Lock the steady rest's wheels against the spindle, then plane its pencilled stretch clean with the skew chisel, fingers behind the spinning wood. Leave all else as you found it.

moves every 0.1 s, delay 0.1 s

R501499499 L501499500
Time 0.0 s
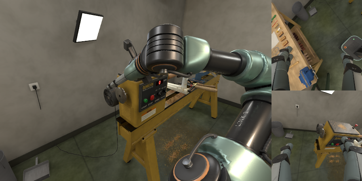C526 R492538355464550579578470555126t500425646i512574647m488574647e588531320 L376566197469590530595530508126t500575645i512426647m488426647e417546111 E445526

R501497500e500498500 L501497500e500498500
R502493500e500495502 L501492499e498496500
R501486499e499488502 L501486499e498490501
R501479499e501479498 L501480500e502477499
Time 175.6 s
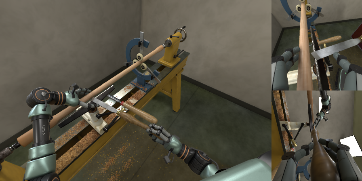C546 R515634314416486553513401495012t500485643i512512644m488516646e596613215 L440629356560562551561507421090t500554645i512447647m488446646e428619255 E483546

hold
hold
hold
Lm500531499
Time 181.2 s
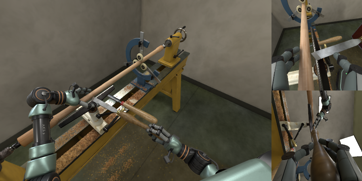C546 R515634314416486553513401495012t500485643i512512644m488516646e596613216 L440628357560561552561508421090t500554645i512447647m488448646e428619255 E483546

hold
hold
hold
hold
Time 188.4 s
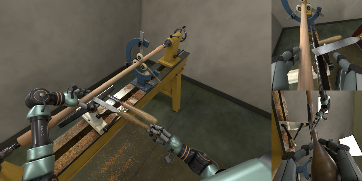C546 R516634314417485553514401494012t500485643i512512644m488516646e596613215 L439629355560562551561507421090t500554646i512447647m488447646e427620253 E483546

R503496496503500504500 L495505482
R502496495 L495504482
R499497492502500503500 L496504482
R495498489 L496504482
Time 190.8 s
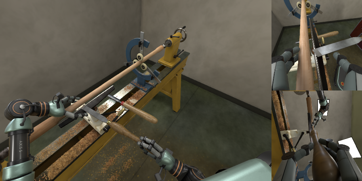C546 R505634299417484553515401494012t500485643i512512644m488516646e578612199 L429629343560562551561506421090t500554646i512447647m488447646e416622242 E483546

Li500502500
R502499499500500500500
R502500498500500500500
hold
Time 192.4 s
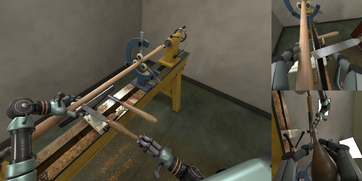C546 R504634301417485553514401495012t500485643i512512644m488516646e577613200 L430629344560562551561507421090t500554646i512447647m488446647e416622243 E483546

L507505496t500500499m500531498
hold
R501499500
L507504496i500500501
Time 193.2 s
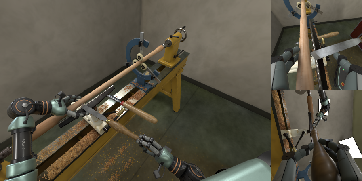C546 R504634302417485553514401495012t500485643i512512644m488516646e577613201 L430629344560562551561507421091t500554645i512446647m488446647e417622244 E483546

hold
Li500502500
R501499500
L507504496
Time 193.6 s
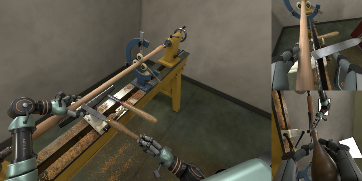C546 R504634302417485553514401495012t500485643i512512644m488516646e578613201 L430629345560562551561506421090t500554646i512446647m488446647e417622244 E483546

R501499500 Lm500532497
hold
R501498500
R502498500 L507504496
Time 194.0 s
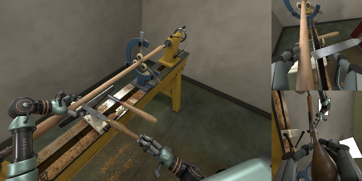C546 R504634302417485553514401494012t500485643i512512644m488516646e578613201 L430629345560562551561507421090t500554646i512447646m488447646e417622244 E483546

hold
R501499500 Li500501501
R501499500
Lm500532498
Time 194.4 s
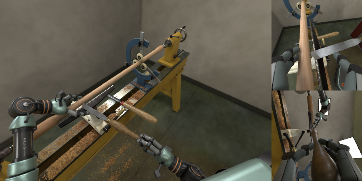C546 R504634302417485553514401495012t500485643i512512644m488516646e578613201 L430629345560562551561507421090t500554646i512447647m488447646e417622244 E483546

L506505495
R501498500 L506505495i500501500
hold
hold
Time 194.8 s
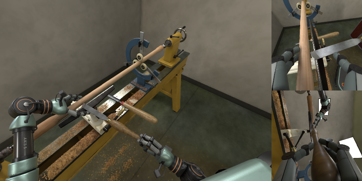C546 R504634303417485553514401494012t500485643i512512644m488516646e578614202 L431629345560562551561507421090t500554646i512447647m488447646e418622245 E483546

L506505495
R501499500 L506505495
Lt500500499i500500499
L506505496
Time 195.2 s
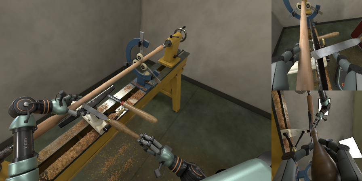C546 R504634303417485553514401494012t500485643i512512644m488516646e579614202 L431629345560562551561507421089t500554646i512448647m488447646e418622245 E483546

hold
hold
R501499500
L507504496
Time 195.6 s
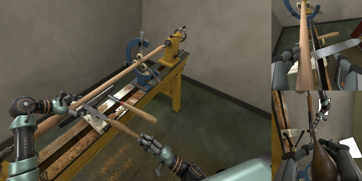C546 R504634303417485553514401494012t500485643i512512644m488516646e579614202 L431629345560562551561507421090t500554645i512447646m488447646e418622245 E483546

Lt500500501i500500501
Lm500532499
R502499500
hold
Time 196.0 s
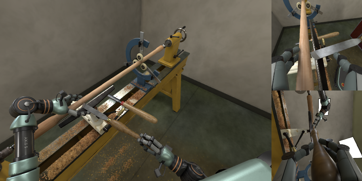C546 R505634303417485553514401494012t500485643i512512644m488516646e579614202 L431629346560562551561506421091t500554645i512446647m488447646e418622245 E483546

L507504496t500499500
hold
R501498500
L507503496
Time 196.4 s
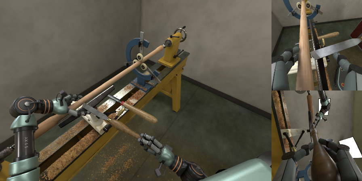C546 R505634303417485553514401494012t500485643i512512644m488516646e580614202 L431629346560562551561506421090t500554646i512446647m488447647e418622245 E483546

Li500502500
hold
R502499499
R503499498
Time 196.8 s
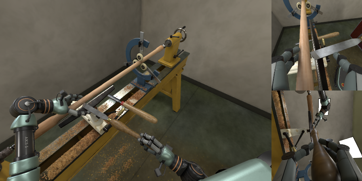C546 R505634303417485553514401494012t500485643i512512644m488516646e580614202 L431629346560562551561506421090t500554646i512447647m488447647e418622245 E483546

R504499497
hold
Lm500531498
L507503495
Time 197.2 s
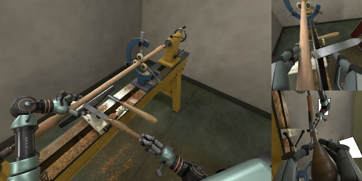C546 R506634303417485553514401495012t500485643i512512644m488516646e581613202 L431629346560562551561506421089t500554646i512447647m488448647e419622245 E483546

hold
Lm500530498
L506503494
L505503493
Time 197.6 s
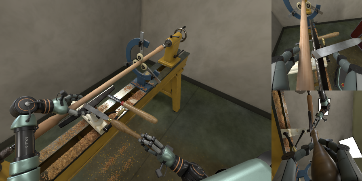C546 R506634303417485553514401495012t500485643i512512644m488516646e581613202 L431629346560562551561506421089t500554645i512447647m488448647e419622245 E483546

L504504492
L504504491m500529498
R501499500
R500499501
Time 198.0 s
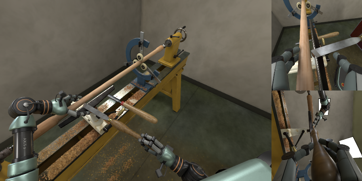C546 R506634303417485553514401495012t500485643i512512644m488516646e581613202 L430629345560562551561506421089t500554646i512447647m488447647e418622244 E483546

R499499500
hold
hold
hold
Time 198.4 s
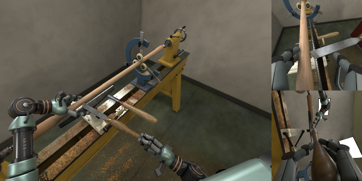C546 R505634303417485553514401494012t500485643i512512644m488516646e580614202 L430629345560562551561507421090t500554646i512447647m488446646e417622244 E483546

hold
hold
hold
hold
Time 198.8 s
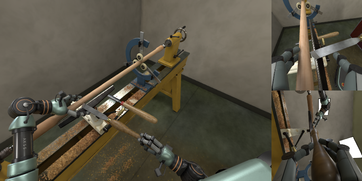C546 R505634303417485553514401494012t500485643i512512644m488516646e580614202 L430629345560562551561507421090t500554646i512447647m488447646e417622244 E483546

hold
hold
Lm500531498
hold
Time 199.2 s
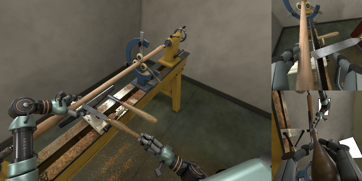C546 R505634303417485553514401494012t500485643i512512644m488516646e580614202 L430629345560562551561507421090t500554646i512447647m488447646e417622244 E483546

hold
hold
Lt500501500
Li500501500
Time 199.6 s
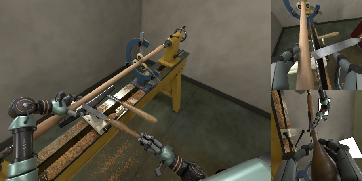C546 R505634303417485553514401494012t500485643i512512644m488516646e580614202 L430629345560562551561507421090t500554645i512447647m488447646e417622244 E483546

hold
hold
hold
hold
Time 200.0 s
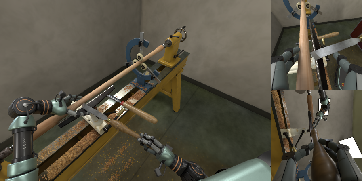C546 R505634303417485553514401494012t500485643i512512644m488516646e580614202 L430629345560561551561507421090t500554646i512447647m488447646e417622244 E483546

hold
hold
hold
Lm500531497
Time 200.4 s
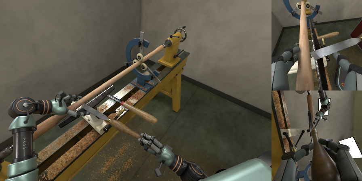C546 R505634303417485553514401494012t500485643i512512644m488516646e580614202 L430629345560561551561507421090t500554646i512447647m488447646e417622244 E483546

hold
hold
hold
Lm500532498
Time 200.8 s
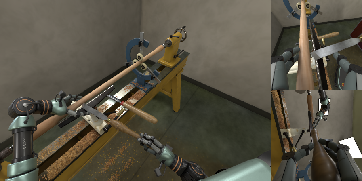C546 R505634303417485553514401494012t500485643i512512644m488516646e580614202 L430629345560561551560507421090t500554646i512447647m488447646e417622244 E483546

hold
hold
R503499497
R504499496
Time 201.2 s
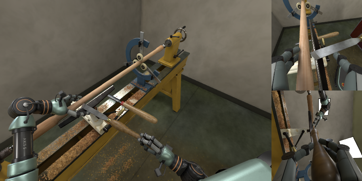C546 R505634303417485553514401494012t500485643i512512644m488516646e580614202 L430629345560561551560507421090t500554646i512447647m488447646e417622244 E483546

hold
hold
R502498498
hold
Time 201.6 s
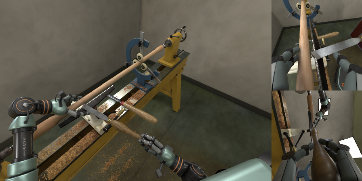C546 R506634303417485553514401495012t500485643i512512644m488516646e581613202 L430629345560561551560507421090t500554646i512447647m488447646e417622244 E483546

Li500500501
L504504493
L503504492
R501499499 L503504491i500501500
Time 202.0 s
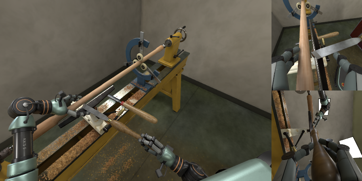C546 R506634303417485553514401495012t500485643i512512644m488516646e581613202 L430629345560562551560507421090t500554646i512447647m488447646e417622244 E483546

L503504491m500532499
L504504492i500501499
R500499500
R500499501 L506504495
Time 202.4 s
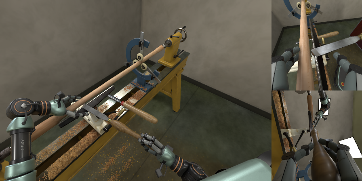C546 R506634303417485553514401494012t500485643i512512644m488516646e581613202 L430629344560562551561506421090t500554646i512447647m488447646e417622243 E483546

hold
hold
R501499499
hold
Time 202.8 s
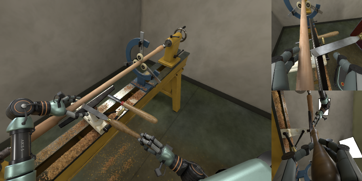C546 R505634303417485553514401495012t500485643i512512644m488516646e580614202 L429630344560562551561506421090t500554646i512447646m488447647e416622243 E483546

hold
R502499499
Li500501501
hold
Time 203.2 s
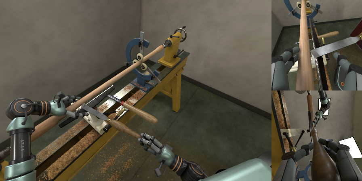C546 R505634303416485553514401494012t500485643i512512644m488516646e580614202 L429630344560562551561506421090t500554646i512447646m488447647e416622243 E483546

hold
hold
hold
Li500502500
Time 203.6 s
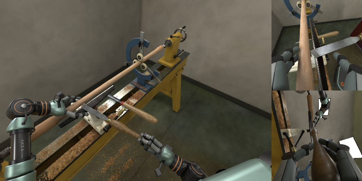C546 R505634303416485553514401494012t500485643i512512644m488516646e580614202 L429630344560562551561506421090t500554646i512446647m488447647e416622243 E483546

hold
Lm500531498
hold
hold
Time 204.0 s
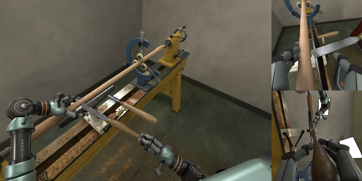C546 R505634303416485553514401494012t500485643i512512644m488516646e580614202 L429630344560562551561506421090t500554646i512447647m488447647e416622243 E483546

hold
Lm500530498
hold
R502499500
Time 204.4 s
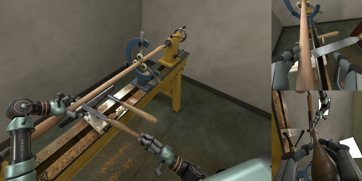C546 R505634303417485553514401494012t500485643i512512644m488516646e580614202 L429629344560562551561506421090t500554646i512447647m488447647e416622243 E483546

hold
hold
hold
hold
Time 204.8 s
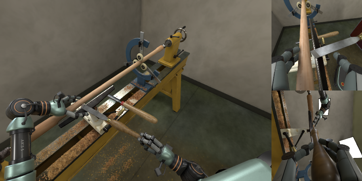C546 R505634304416485553514401495012t500485643i512512644m488516646e580614203 L429629344560562551561506421090t500554646i512447647m488447647e416622243 E483546

hold
hold
hold
hold
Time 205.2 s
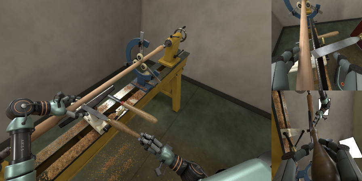C546 R505634304416485553514401494012t500485643i512512644m488516646e580614203 L429629344560562551561506421090t500554646i512447647m488447647e416622243 E483546

R503498499
hold
Lm500529498
hold
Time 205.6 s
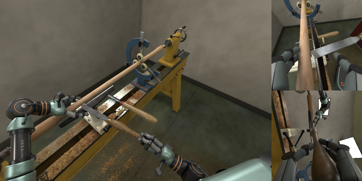C546 R505634304416485553514401495012t500485643i512512644m488516646e581614203 L429630344560562551561506421090t500554646i512447647m488447647e416622243 E483546

hold
hold
Li500501500
hold
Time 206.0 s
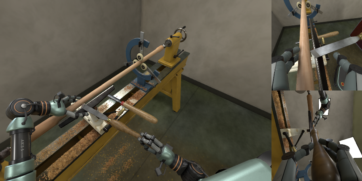C546 R505634304416485553514401495012t500485643i512512644m488516646e581614203 L429629344560562551561506421090t500554646i512447647m488447647e416622243 E483546

hold
hold
hold
hold
